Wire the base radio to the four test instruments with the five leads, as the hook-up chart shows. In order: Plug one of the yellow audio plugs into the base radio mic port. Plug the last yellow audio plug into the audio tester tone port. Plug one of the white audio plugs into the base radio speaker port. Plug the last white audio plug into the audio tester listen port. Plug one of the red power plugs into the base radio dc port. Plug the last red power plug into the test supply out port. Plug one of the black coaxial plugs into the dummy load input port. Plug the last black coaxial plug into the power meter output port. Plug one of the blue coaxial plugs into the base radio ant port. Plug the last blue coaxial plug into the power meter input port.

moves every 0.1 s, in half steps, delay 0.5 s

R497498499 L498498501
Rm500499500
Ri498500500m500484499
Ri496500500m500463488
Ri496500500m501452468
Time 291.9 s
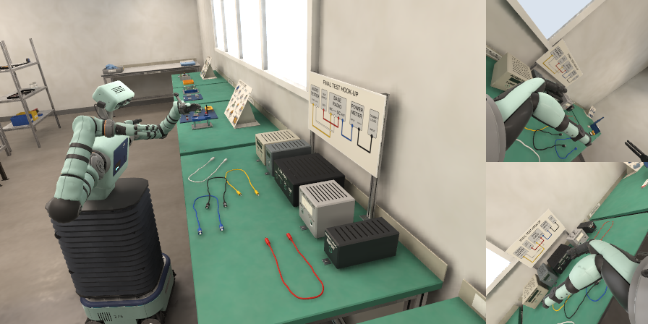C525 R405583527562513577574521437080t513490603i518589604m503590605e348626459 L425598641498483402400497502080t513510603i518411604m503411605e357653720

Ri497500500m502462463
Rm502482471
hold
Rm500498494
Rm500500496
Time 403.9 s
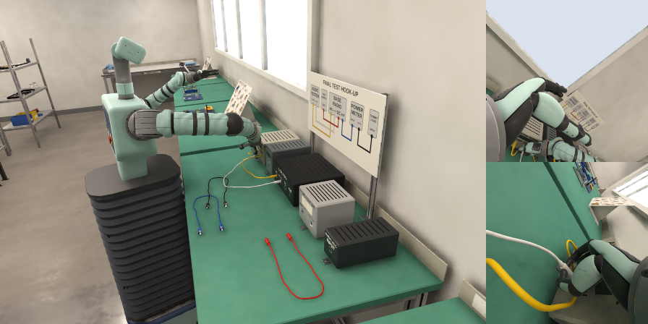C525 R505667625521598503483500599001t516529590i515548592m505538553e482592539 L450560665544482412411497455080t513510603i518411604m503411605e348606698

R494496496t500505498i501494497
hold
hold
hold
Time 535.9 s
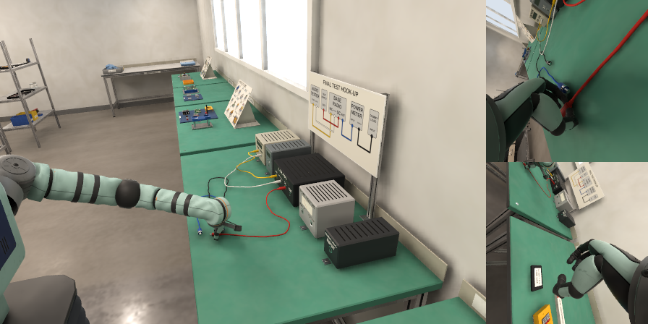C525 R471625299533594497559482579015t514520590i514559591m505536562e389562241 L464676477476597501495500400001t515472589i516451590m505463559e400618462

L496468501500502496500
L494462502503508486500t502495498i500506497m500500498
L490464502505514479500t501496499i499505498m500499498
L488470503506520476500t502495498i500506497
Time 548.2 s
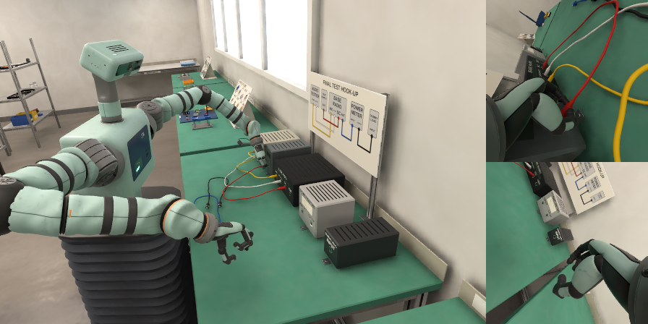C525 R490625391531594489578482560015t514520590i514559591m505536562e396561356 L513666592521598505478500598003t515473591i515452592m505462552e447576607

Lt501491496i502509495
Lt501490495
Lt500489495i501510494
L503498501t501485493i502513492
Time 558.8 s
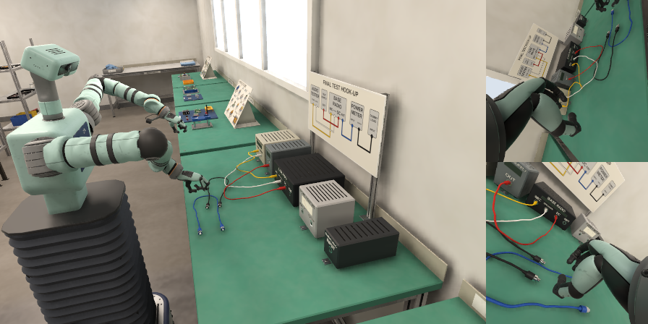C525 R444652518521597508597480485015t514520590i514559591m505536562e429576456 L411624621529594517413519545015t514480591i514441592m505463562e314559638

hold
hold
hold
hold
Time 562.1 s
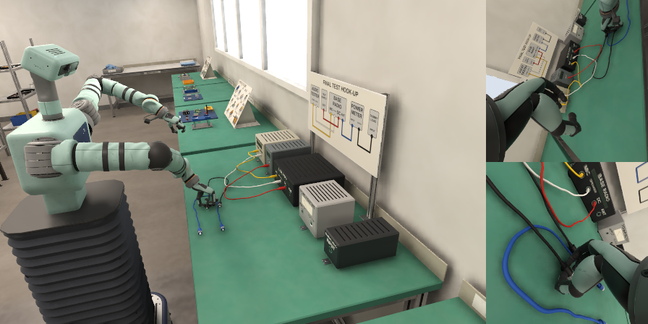C525 R451675525499597476600500498005t514525591i515550592m505536562e425592472 L412625621528595517412518545015t514480591i514441592m505463562e313560638

hold
Rt501510496i501490495m500500497
R499494496
R497486497503500497500
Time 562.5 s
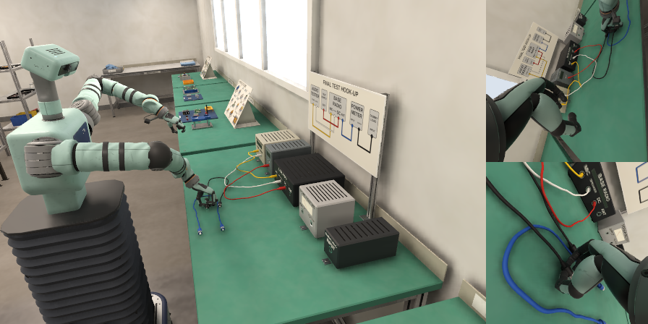C525 R451676525499597476600500498003t515527589i516549591m505536560e425592472 L412625621528595517412518545015t514480591i514441592m505463562e313560638

R497476499509500494500m500500498
R499474496515500490500
R499476496524502484500
R499478496528502483500m500501498e507486474
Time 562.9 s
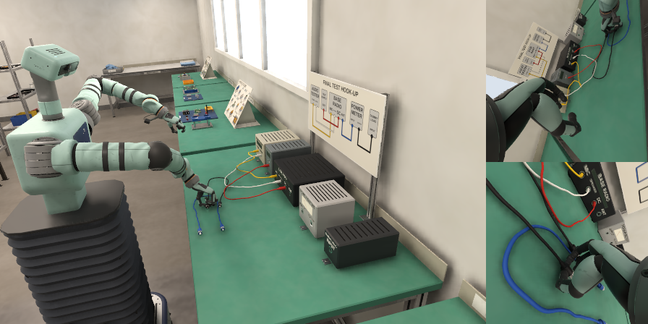C525 R451675525499597476600500498003t514527590i515549591m505536557e425592472 L412625621528595517412518545015t514480591i514441592m505463562e313560638

R499478496529500480500
R497478497531500479500
R497480497529500482500e504518462
R497476497526500483500e502528456
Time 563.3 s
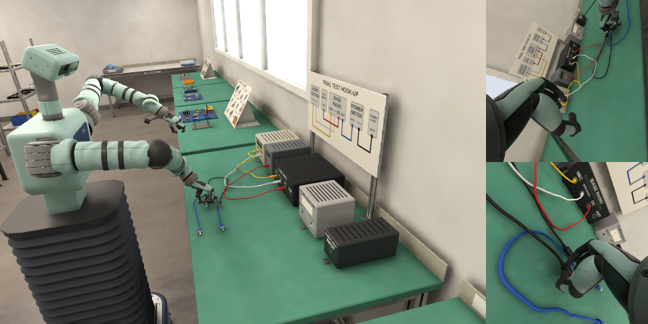C525 R451671525505599485600494497003t514527590i515549591m506536555e427589468 L412625621528595517412518545015t514480591i514441592m505463562e313560638

R499470496520500486500e501528459
R500464496501500497500e501508476
R499462498483500511500e503482501
R498464501478500515500
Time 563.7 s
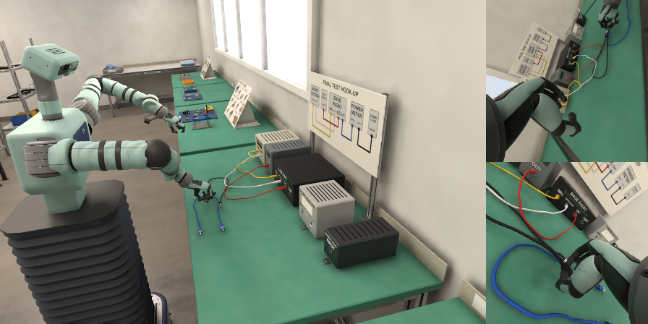C525 R451667526520598507598480494003t514527590i515549591m506537553e428589461 L412625621528595517412518545015t514480591i514441592m505463562e313559638

R498470501481500512500
R499480498
hold
R499496496501500502500
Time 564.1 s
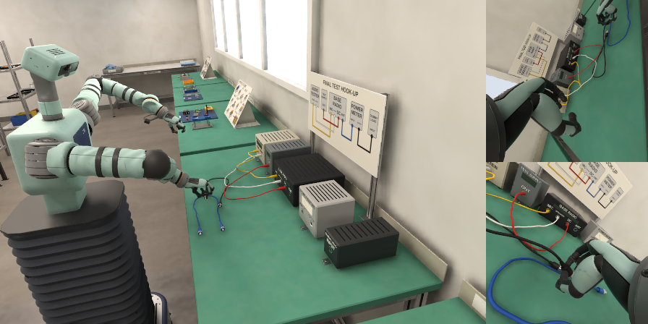C525 R452660525525596513597476492003t514527590i515549591m506537553e428590456 L412625621528594517412518545015t514480591i514441592m505463562e313560638

hold
R499498498500500500500
hold
B504496500
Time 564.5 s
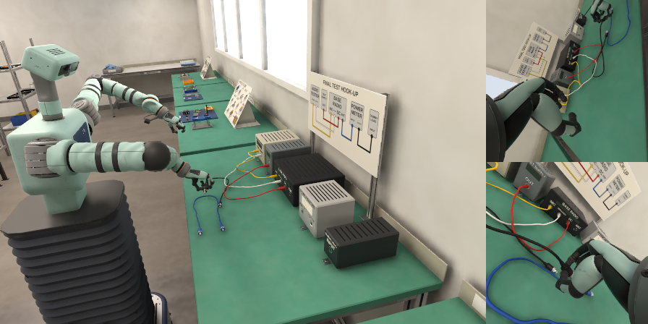C525 R451656526518598503598482495003t514527590i515549591m506537553e429586457 L412625621528595517412518545015t514480591i514441592m505463562e313560638

B512489500
B521481500
B529473500
B536467500
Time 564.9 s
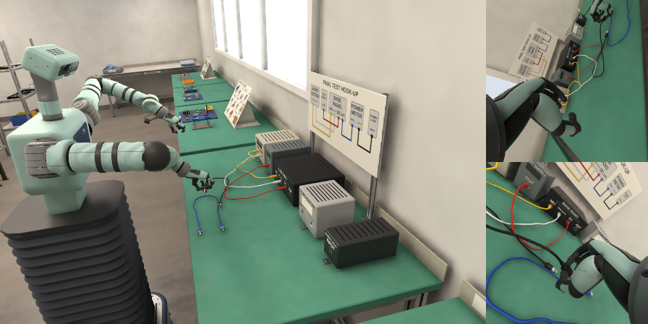C525 R451656525517598503598483495003t514527590i515549591m506537553e429586457 L412625621528594517412518545015t514480591i514441592m505463562e313560638

B541462500
B545458500
B546457500
B547457500
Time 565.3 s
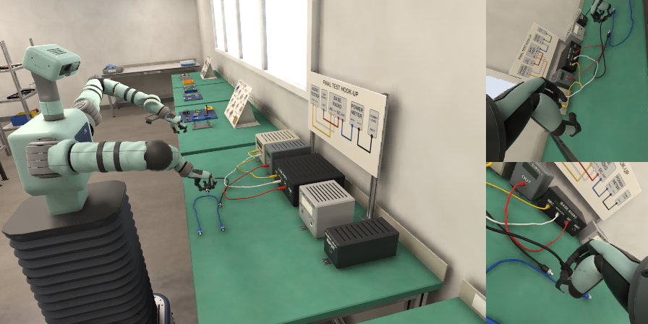C525 R458655522518598503598482495003t514527590i515549591m506537553e439586451 L418625617529594516413519545015t514480591i514441592m505463562e324560632

B546458500
B542461500
B537465500
B531471500
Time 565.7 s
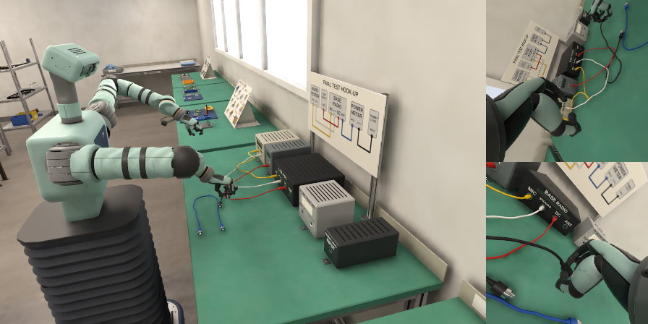C525 R481656508517598503598483495003t514527590i515549591m506537553e461586438 L442625604528595517412518545015t514480591i514441592m505463562e346560619

B524478500
B515486500
R493494503 B506494500
hold
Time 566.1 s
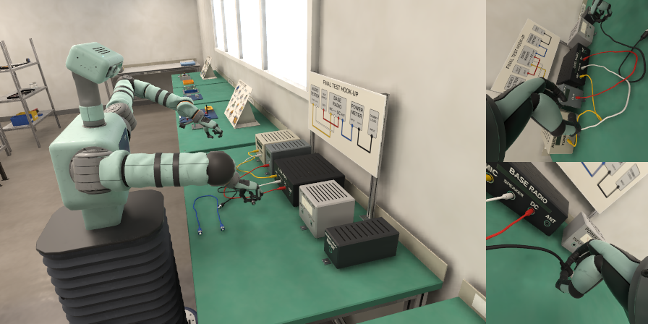C525 R504656495517598503598483495003t514527590i515549591m506537553e483586426 L465625591528595517412518545015t514480591i514441592m505463562e367560606

hold
hold
hold
hold
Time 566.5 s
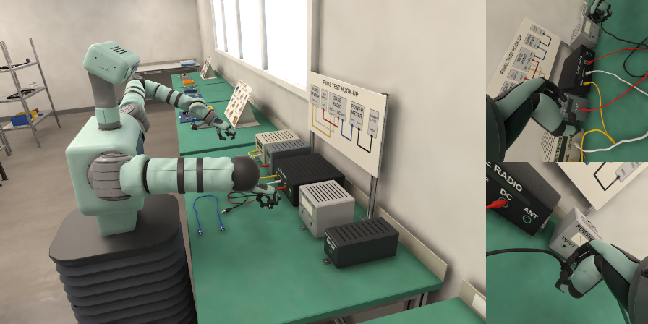C525 R515656489517598503598483495003t514527590i515549591m506537553e492586421 L476625584528595517412518545015t514480591i514441592m505463562e375560601

hold
hold
hold
hold
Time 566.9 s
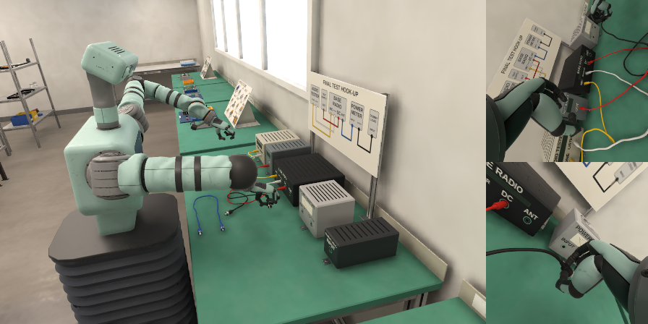C525 R514655490518598503598482495003t514527590i515549591m506537553e492586421 L474625585528594517412518545015t514480591i514441592m505463562e376560601

hold
hold
R501494487499492498500
R504492477498482494500
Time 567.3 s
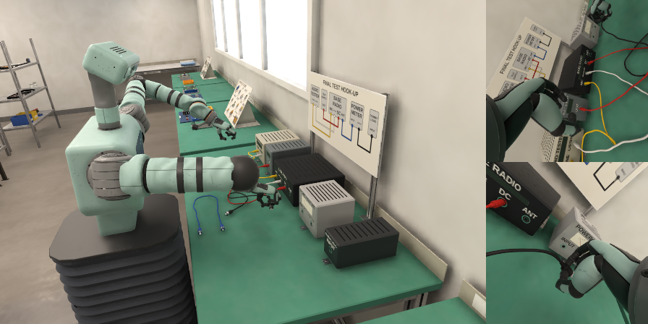C525 R514656489517598503598483495003t514527590i515549591m506537553e492586421 L475625585528595517412518545015t514480591i514441592m505463562e376560601

R506490467498474490500
R506488461499468487500
R505488459499466487500
R508490460501466487500
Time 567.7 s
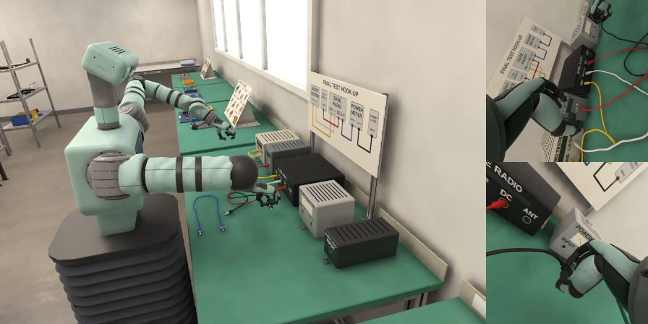C525 R514656489518598503598483496003t514527590i515549591m506537553e492586420 L475625585528595517412518545015t514480591i514441592m505463562e376560602

R508490460501466487500e490482437
R507492458500466489500e487478441
R507492458496466491500e485476439
R507494458494466491500e483476446
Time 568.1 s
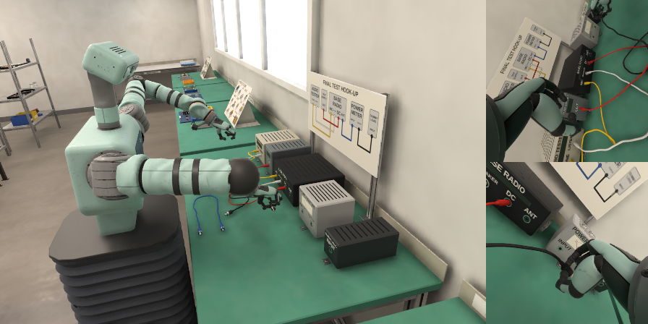C525 R516654482524597506595475517003t514527590i515549591m506537553e491583407 L475625585528594517412518545015t514480591i514441592m505463562e376560602

R508494460493466492500
R508494460489466494500
R508498460488468496500
R508500460488468496500
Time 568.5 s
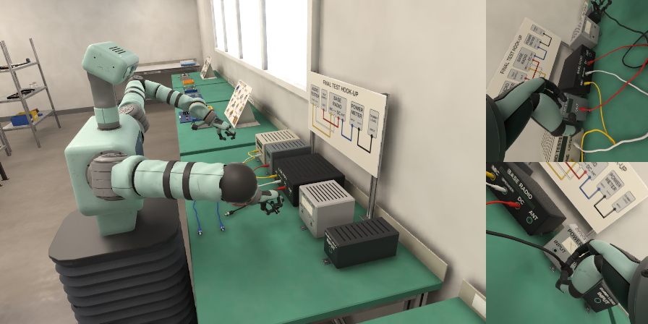C525 R518652474531594513585467541003t514527590i515549591m506537553e489579393 L475625585528595517412518545015t514480591i514441592m505463562e376560602

R507500463487468494500
R507502463485468495500
R507504463485468495500
R507506463484468498500t503509496
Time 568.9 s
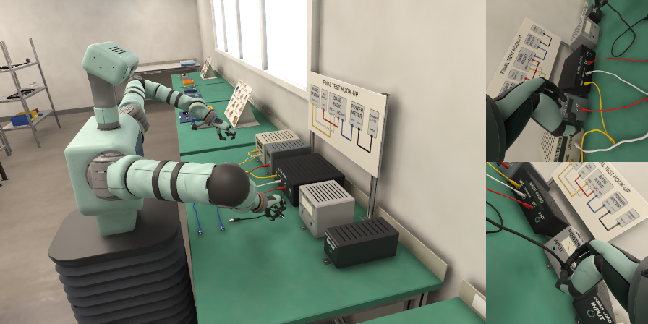C525 R520652466533594514570466564003t514527590i515549591m506537553e485574384 L475625585528594517412518545015t514480591i514441592m505463562e376560601

R506508467483468500500
R506508467481470501500
R506510467481470501500
R505512470482468503500
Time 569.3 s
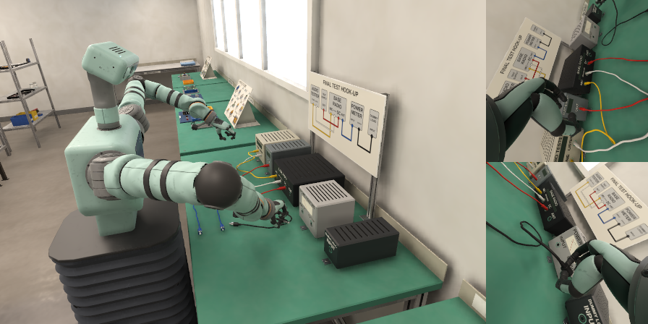C525 R522653458533594512550472582003t514527590i515549591m506537553e481570378 L475625585528594517412518545015t514480591i514441592m505463562e376560601

R505512470484468502500
R506512467486468503500
R506512465489466504500
R506514465489466504500e499524492
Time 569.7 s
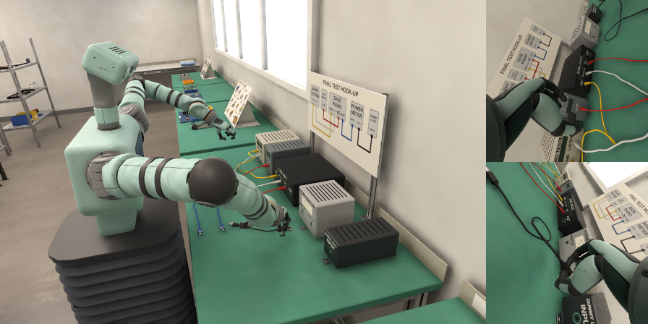C525 R524655450531595507528484594003t516527590i515549591m506537553e480566377 L475625585528594517412518545015t514480591i514441592m505463562e376560601

R506514465493466503500e502532493
R506514465495468504500e500528494
R506512467497480503500t500510496
R505512470499492503500
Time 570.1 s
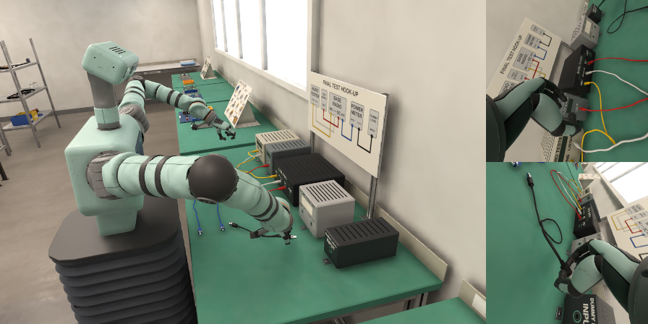C525 R525658443528596504504495600003t517527590i515549591m506537553e480568377 L475625585528594517412518545015t514480591i514441592m505463562e376560601

R502508478
R501502487
R502500493500500500500
R499500496
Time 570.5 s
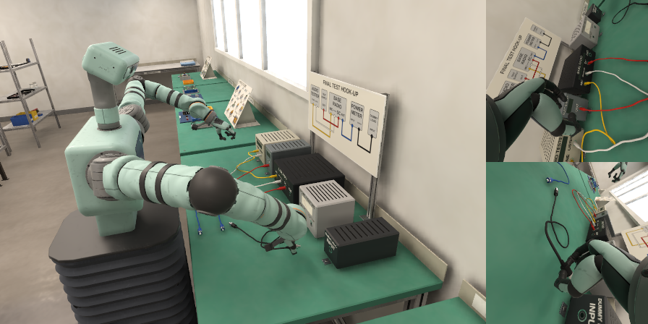C525 R527662436525597505480500598003t517527590i515549591m506537553e480573375 L475625585528594517412518545015t514480591i514441592m505463562e376560601

hold
hold
R499496498
hold
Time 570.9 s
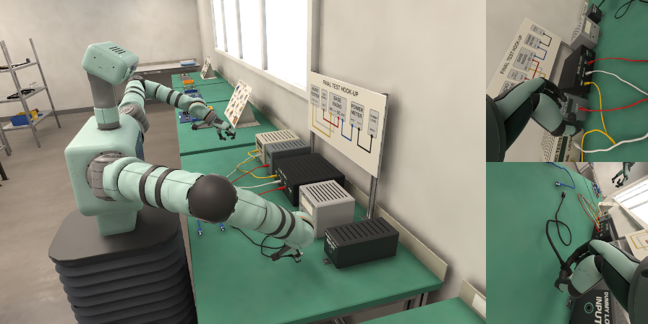C525 R528664432524597505478500597003t516527590i515549591m506537553e479575374 L475625585528594517412518545015t514480591i514441592m505463562e376560601

hold
hold
R521500505500494500500
R547502509500490500500
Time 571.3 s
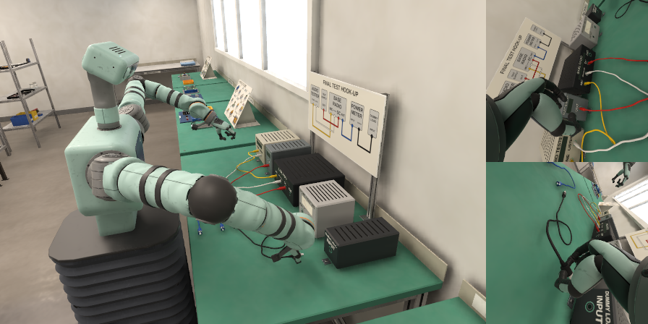C525 R528664431524597505478500597003t516527590i515549591m506537553e479575374 L475625585528594517412518545015t514480591i514441592m505463562e376560601

R566504515500486500500
R576506517500484500500
R564504515500488500500t499510496
R546498512499494498500
R524496506
R507496502
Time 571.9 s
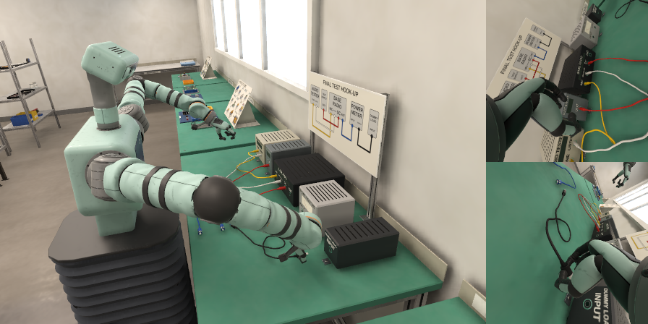C525 R535665433523597507472500596003t516527590i515549591m506537553e484580382 L475625585528594517412518545015t514480591i514441592m505463562e376560601

R500496500
hold
hold
R501498497
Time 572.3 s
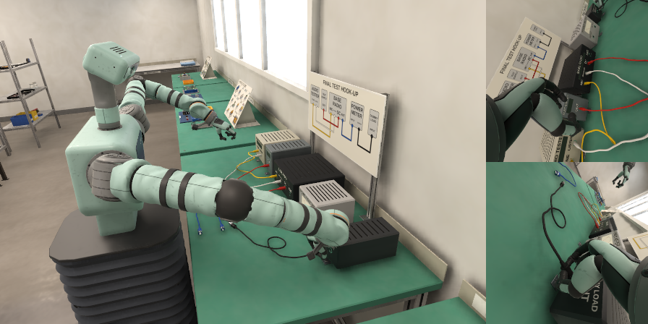C525 R548666436522597509465500594003t515527590i515549591m506537553e488588393 L475625585528595517412518545015t514480591i514441592m505463562e376560601

R503496497
R502496499
R502496499
R502496499
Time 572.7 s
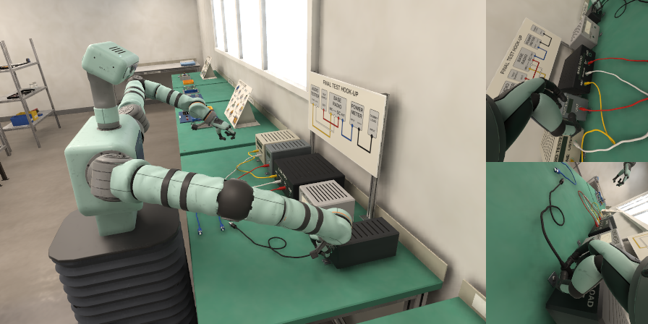C525 R548666436522597508465500594003t514527590i515549591m506537553e488588394 L475625585528594517412518545015t514480591i514441592m505463562e376560601

R504496500
R505498502
R505498502
R507496502
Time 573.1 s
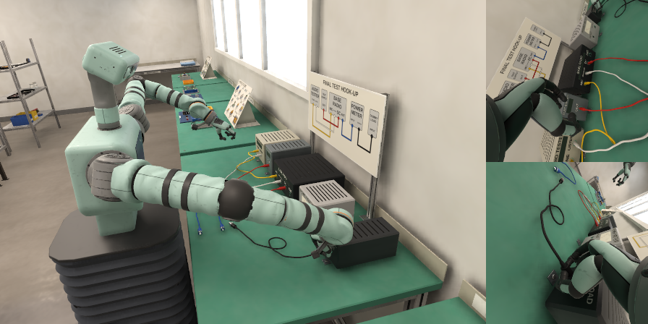C525 R549666436522597508465500594003t514527590i515549591m506537553e489589395 L475625585528594517412518545015t514480591i514441592m505463562e376560601

R510496503
R508496503500500500500
hold
hold
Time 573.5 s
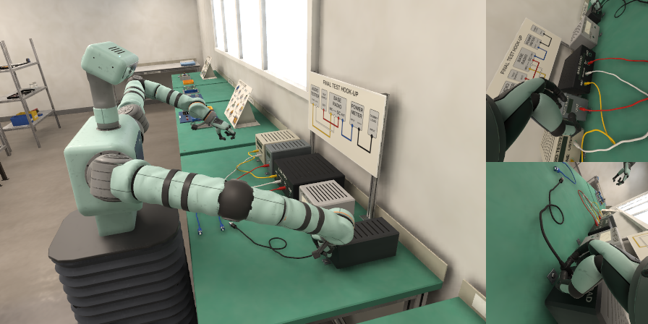C525 R550666436522597508465500594003t515527590i516549591m506537553e489590396 L475625585528594517412518545015t514480591i514441592m505463562e376560602

hold
R503498501t499512494i502488493
R506500500t500517491i504484489
R506500500
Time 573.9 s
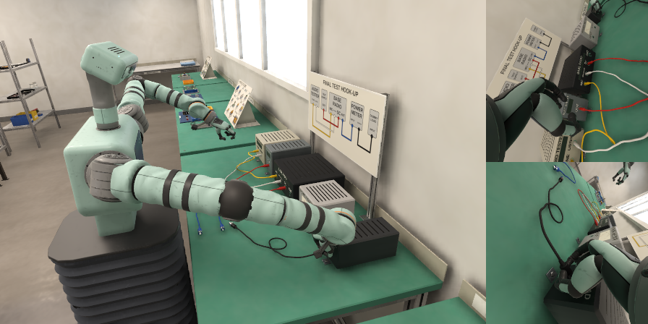C525 R551666436522597508465500594003t516527590i515549591m506537553e489591397 L475625585528594517412518545015t514480591i514441592m505463562e376560602

R506496500t500518491i503483489
R509494501
R510494503
R510496504
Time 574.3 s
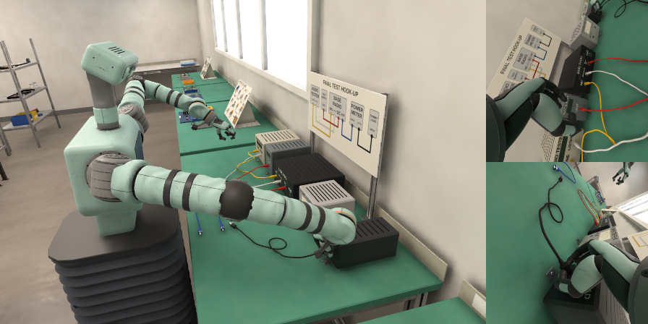C525 R551666436522597508465500594003t517527590i517548591m506537553e489591398 L475625585528594517412518545015t514480591i514441592m505463562e376560602

R510498504
R509500501t499517491i504482488
R508500499
R510498498
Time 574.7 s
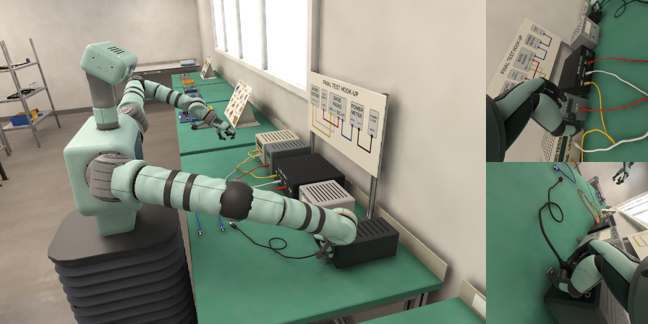C525 R551666436522597508465500594002t517528590i515549591m506537553e489592399 L474625585528594517412518545015t514480591i514441592m505463562e376560602

R514498497
R514496499
hold
R513496499
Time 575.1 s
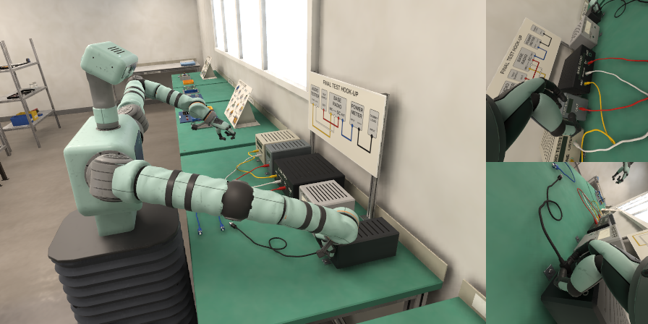C525 R552666437522597508465500594002t518529589i515549591m506537553e490594402 L474625585528594517412518545015t514480591i514441592m505463562e376560602

R513498499
hold
hold
R506498498
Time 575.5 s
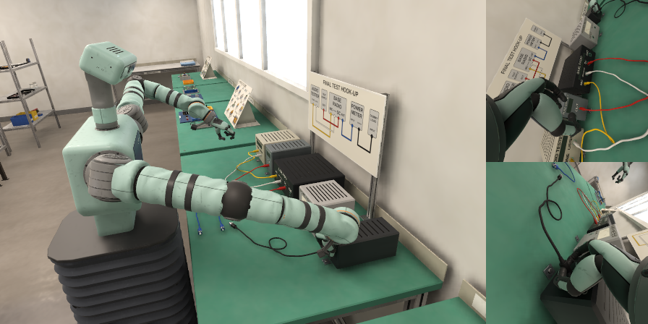C525 R553666437522597508465500594001t520529589i516549592m506537553e490595403 L474625585528594517413518545015t514480591i514441592m505463562e376560602

R497498499
R495498498
R493496498
R492496497t499517491
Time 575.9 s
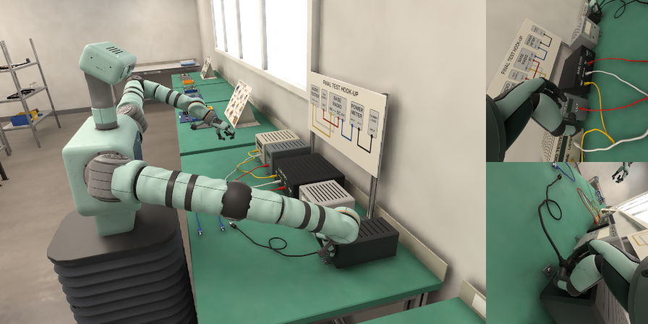C525 R553666437522597508465500594001t520529589i516549592m506537553e490595404 L474624585528594517413518545015t514480591i514441592m505463562e376560602

R490496497
hold
hold
R502498499
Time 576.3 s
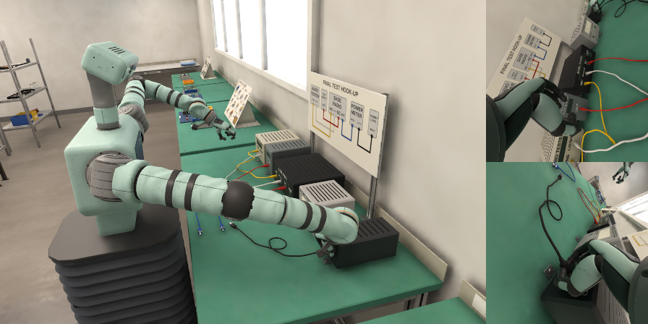C525 R552666437523597508465500594002t518529589i515549592m506537553e489592399 L475625585528595517412518545015t514480591i514441592m505463562e377560602

R507498502
R507496502
R504498500t499513493i503486491
R502498499t499505498i501494498
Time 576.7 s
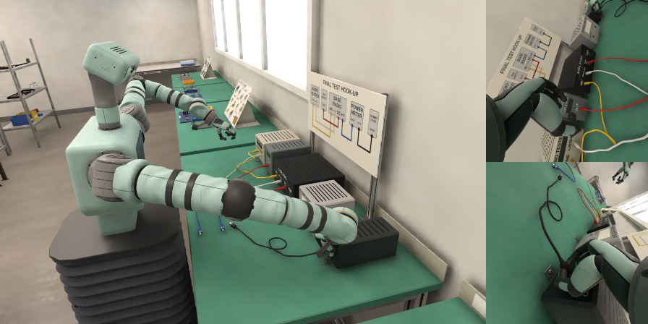C525 R552666437522597508465500594002t518529590i515549592m506537553e489591398 L475625585528595517412518545015t514480591i514441592m505463562e376560601

R497498499t500499500i500500501
Rt499499500i500501500
Rt499498500i500502499
Rt499498500i500502499
